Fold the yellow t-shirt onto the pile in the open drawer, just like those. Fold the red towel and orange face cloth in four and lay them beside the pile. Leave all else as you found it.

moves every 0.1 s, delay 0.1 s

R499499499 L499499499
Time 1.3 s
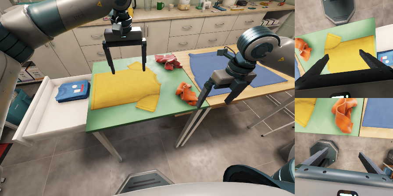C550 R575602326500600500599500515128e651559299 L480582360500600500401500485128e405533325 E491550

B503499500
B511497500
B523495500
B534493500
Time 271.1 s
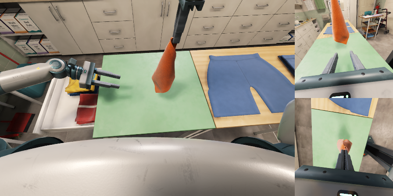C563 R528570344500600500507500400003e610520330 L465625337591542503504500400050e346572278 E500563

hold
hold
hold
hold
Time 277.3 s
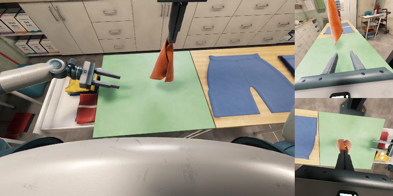C563 R524570344500600500400500502003e607507327 L465625337591542503504500400050e346572278 E500563

R499499499500516500500
R500499499500515500500e498494498
R500499499500514500500
R500499499500513500500
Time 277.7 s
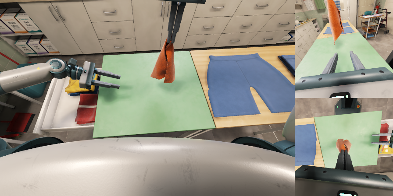C563 R523570344500600500402500520003e607505326 L465625337591542503504500400050e346572278 E500563

R500499499500512500500
R500499499500510500500
R501499499500509500500
hold
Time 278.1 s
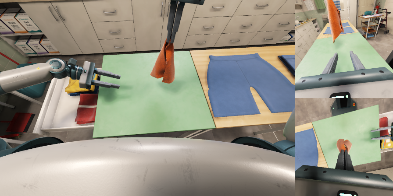C563 R523570344500600500405500532003e606503326 L465625337591542503504500400050e346572278 E500563

hold
hold
hold
hold
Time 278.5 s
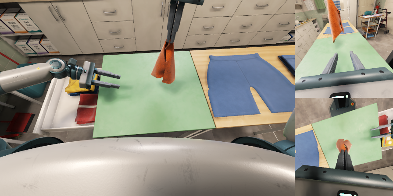C563 R523570344500600499406500534003e606503326 L465625337591542503504500400050e346572278 E500563

hold
R502500498
hold
hold
hold
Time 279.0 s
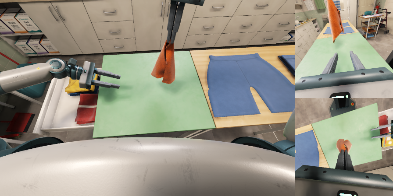C563 R523570344500600499406500534003e606503326 L465625337591542503504500400050e346572278 E500563

hold
hold
hold
hold
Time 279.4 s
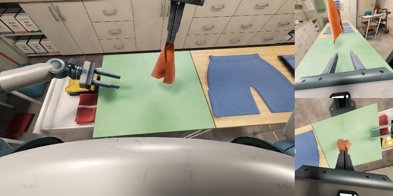C563 R523570344500600499406500534003e606503326 L465625337591542503504500400050e346572278 E500563

hold
hold
hold
hold
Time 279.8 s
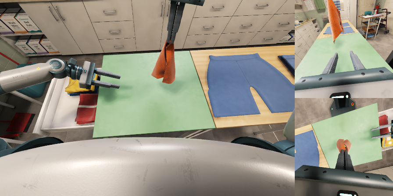C563 R523570344500600499406500534003e606503326 L465625337591542503504500400050e346572278 E500563

hold
hold
hold
hold
hold
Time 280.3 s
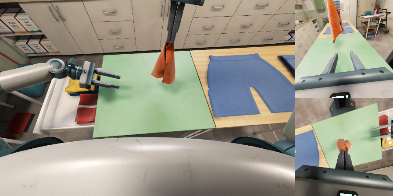C563 R523570344500600499406500534003e606503326 L465625337591542503504500400050e346572278 E500563

hold
hold
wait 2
R501498499 L503499499500501499495
L505498499500501497500
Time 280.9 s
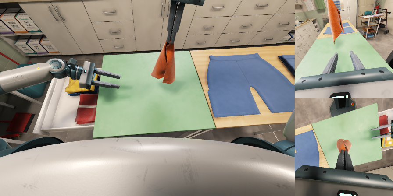C563 R523570344500600499406500534003e606503326 L465625337591542503504500400050e346572278 E500563

R501497499 L507497499500501495495
R501496498 L508496499500501494500
R501495498 L510496499500501493495
R501493498 L511496499500501492500e506512505
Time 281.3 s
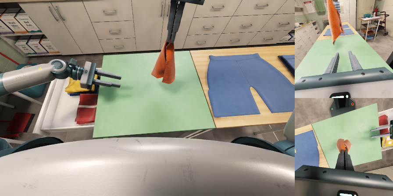C563 R523569344500600499406500534003e606503325 L467624337593537502502499400035e347575278 E500563

R501492499 L513495499500501491495
R501491499 L515494500500502490500
R501491499 L516493500500502489500
R502490499 L517493500500502488500
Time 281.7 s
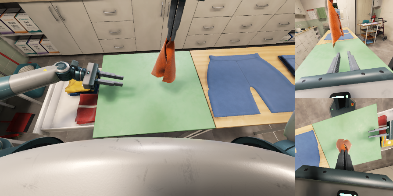C563 R523567344500600499406500534003e606502325 L471623337596528500500499400030e349580280 E500563

R502489499 L519492499500502488500
R501488498 L520492499500502487500
R501487498 L522491499500502486500
R501487498 L522491499499502486500
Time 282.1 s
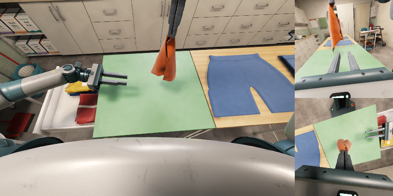C563 R523563344500600499406500534003e606500324 L477621337599514498498499400030e353589281 E500563

R501486499 L523491500499502485500
R501486499 L524490499499502486500
R501486499 L525490500500502487500
R501486499 L525490499500502488500
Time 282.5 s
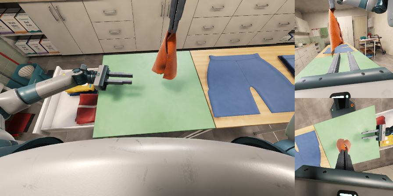C563 R523559344500600499406500534003e605498323 L485618337600497495495499400030e360599283 E500563

R501486499 L525490499500502489500
R501486499 L525490499500501490500
R501487498 L525490500500501491500e522520510
R501487498 L526490500500501491500e522519511
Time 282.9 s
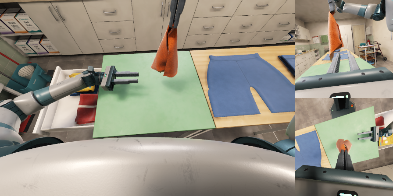C563 R523555344500600499406500534003e605496322 L493615337599485493493499400030e367607285 E500563

R501488498 L525489500500501491500e523519511
R501488499 L525489500500501492500e524519509
R501489499 L523490500500501492500e524519507
R501490499 L522490499500501493500
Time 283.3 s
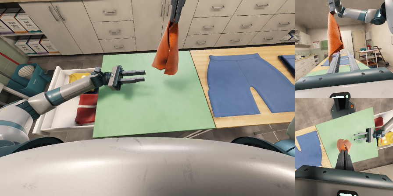C563 R523551344500600499406500534003e604494322 L501611338596475492491500400030e374613288 E500563

R501492499 L521491499500501493500
R501493499 L519491499500501494500
R500494499 L518492500499501495500
R500494498 L515493500499501495500
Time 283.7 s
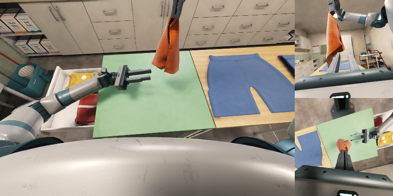C563 R523548344500600500406500534003e604493321 L507609338594468490490501401030e381618290 E500563

L513494499500501496500
R501497498 L511495499500500497500
R501498499 L507496499500500498500
hold
